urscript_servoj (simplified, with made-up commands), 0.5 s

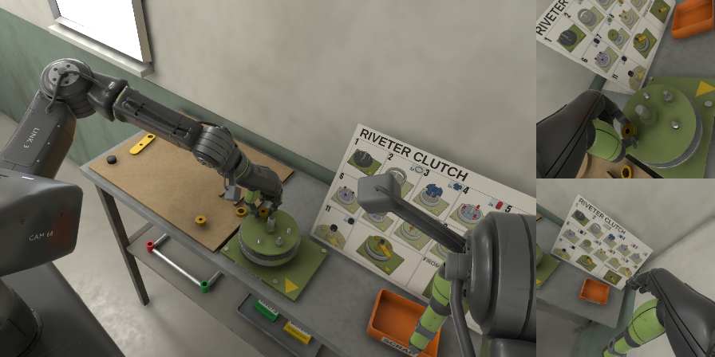R joints 6 124 38 98 -61 87 -152, 358 -339 382, 0 0 -100, 100 0 0, 96, tips 15 -12 123, 21 106 124, 4 106 125, -13 107 122, -28 104 102. L joints 116 31 -111 106 82 -50 48, 498 35 97, 0 1 -100, -83 55 0, 8, tips 20 -32 124, 15 -64 125, 7 -45 63, -10 -43 56, -22 -42 51. Torso joints 322. Base. Camera 79 -305 736, 56 44 -70, 67 -74 7
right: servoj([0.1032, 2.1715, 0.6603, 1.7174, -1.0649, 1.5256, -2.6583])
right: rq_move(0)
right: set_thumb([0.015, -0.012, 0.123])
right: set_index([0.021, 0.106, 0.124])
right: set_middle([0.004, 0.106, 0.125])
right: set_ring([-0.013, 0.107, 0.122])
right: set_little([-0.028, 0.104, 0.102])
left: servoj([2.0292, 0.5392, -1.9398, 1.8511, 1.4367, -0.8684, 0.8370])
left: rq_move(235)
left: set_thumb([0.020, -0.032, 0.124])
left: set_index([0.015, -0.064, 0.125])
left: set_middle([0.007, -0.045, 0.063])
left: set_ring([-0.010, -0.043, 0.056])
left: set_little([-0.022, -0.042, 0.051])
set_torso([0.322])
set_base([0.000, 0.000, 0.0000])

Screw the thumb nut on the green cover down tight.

left: servoj([2.0170, 0.5501, -1.9292, 1.8430, 1.4654, -0.8497, 0.7573])
left: rq_move(255)
left: set_thumb([0.013, -0.062, 0.111])
left: set_index([0.021, -0.031, 0.110])
left: set_ring([-0.011, -0.042, 0.056])
set_base([0.000, 0.000, -0.0001])
